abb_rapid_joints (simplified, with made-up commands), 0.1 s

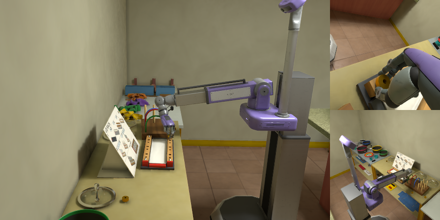R joints 2 81 180 32 -100 -120, 634 70 899, -1 0 -100, -48 88 0, 22, tips 16 28 122, 25 64 123, 6 66 123, -8 29 71, -17 30 62. Torso joints 707. Base. Camera 739 1984 1659, -3 -96 -29, -100 3 2
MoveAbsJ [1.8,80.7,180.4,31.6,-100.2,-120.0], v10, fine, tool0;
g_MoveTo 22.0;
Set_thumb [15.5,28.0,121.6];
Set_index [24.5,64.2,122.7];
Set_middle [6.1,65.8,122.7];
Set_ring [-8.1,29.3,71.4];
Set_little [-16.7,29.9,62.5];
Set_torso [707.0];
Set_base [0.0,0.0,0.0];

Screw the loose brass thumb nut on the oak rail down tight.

MoveAbsJ [2.6,80.6,167.0,33.6,-96.3,-115.0], v600, fine, tool0;
g_MoveTo 6.9;
Set_thumb [19.5,62.0,104.6];
Set_index [21.5,46.2,116.7];
Set_middle [5.1,46.8,113.7];
Set_ring [-8.1,28.3,67.4];
Set_little [-15.7,29.5,59.7];
Set_base [0.1,0.2,0.0];
